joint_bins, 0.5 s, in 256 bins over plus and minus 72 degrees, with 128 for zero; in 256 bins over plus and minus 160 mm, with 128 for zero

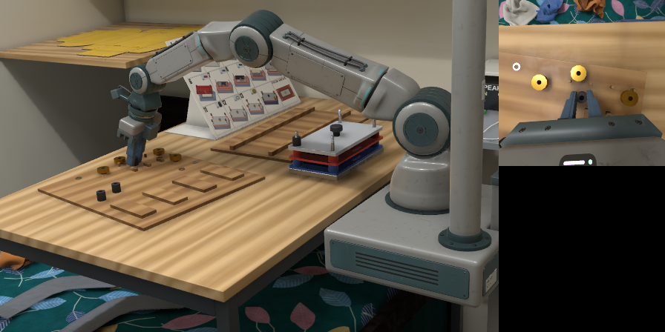R joints -11 61 -16 55 18 46 -10, 815 57 865, 34 2 -94, 9 -100 1, 18. Torso joints 481. Base. Camera -539 1342 1461, 58 -75 -33, -80 -59 -7

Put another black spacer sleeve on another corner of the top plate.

129 120 129 137 128 128 121 0 127 128 128 128
